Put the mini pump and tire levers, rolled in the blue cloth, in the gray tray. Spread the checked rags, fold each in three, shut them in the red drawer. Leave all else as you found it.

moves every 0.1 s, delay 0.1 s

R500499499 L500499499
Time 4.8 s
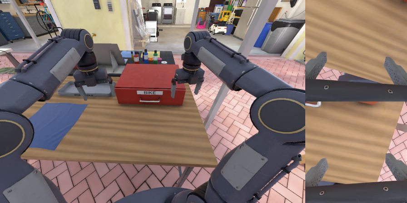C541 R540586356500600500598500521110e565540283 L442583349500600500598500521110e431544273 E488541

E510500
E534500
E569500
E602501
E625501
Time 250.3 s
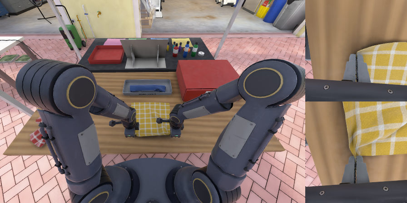C552 R532668315500600500501500600002e565543292 L472669315500600500501500600002e459538286 E500552

R500506489 L500506489
R500503494 L500503494
R500501497
hold
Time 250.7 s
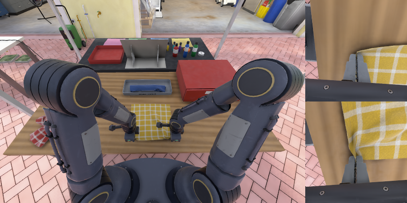C552 R531671311500600500501500600002e562543293 L472671312500600500501500600002e461539287 E500552

hold
R500499499500500500522 L499499500500500500522
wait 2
L500500499
hold
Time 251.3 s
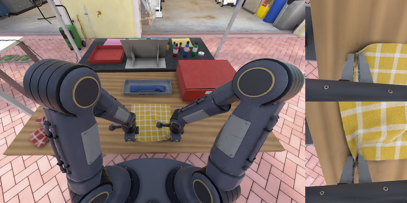C552 R531671311500600500501500600015e562543293 L472671312500600500501500600015e461539287 E500552

hold
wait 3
R502495496 L496495496501500500503
R505490492 L492489493501501500500
R508485492 L489484493500506500500
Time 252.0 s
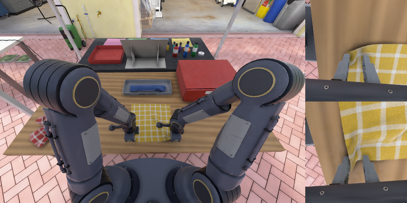C552 R532671311500600500501500600024e563542292 L472671312500600500501500600024e460538286 E500552

R509482496 L488481496500511500500
R508481499500500501500 L488480499500515500500
R508480500 L488480500500517500500
R507480500 L489481501500517500500
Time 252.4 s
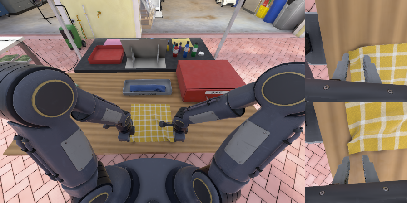C552 R535664309500600500501500600024e569539284 L467663310500600500514500599027e452535278 E500552

R506481502 L490481501500517500500
R506482503 L492482502500517500500
R505483504 L493483503500517501500
R503486504 L496486503500513501500
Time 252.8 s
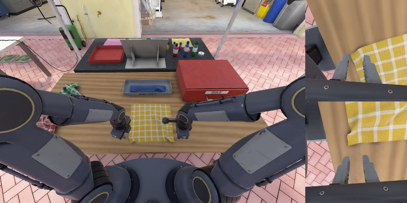C552 R538656310499600500501500600024e574537275 L463656311501600500538499593027e441533270 E500552

R501490503 L498490502500509500500
R501495501 L499495501500505500500
hold
hold
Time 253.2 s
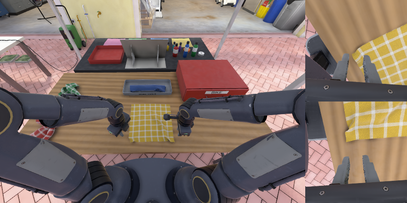C552 R539652312499600500501500600024e576537271 L461651312500600500551500586027e437533267 E500552

hold
R497497506501504500500 L500497506500503500500
R494494514501508500500 L500495515500507500500
R492492523500512500500 L499492524500512500500
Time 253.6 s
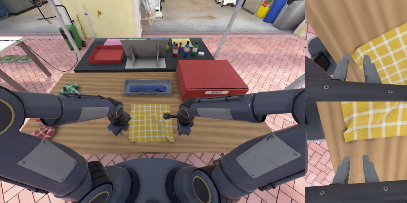C552 R538651314499600501504499600024e575537272 L461651314500600500554500584027e438533268 E500552

R491490528499514499500 L498490529500515500500
R489489531500515499500 L498489533500516500500
R488489532500516500500 L499489533500516500500
R489489531501516500500 L499489532501516500500
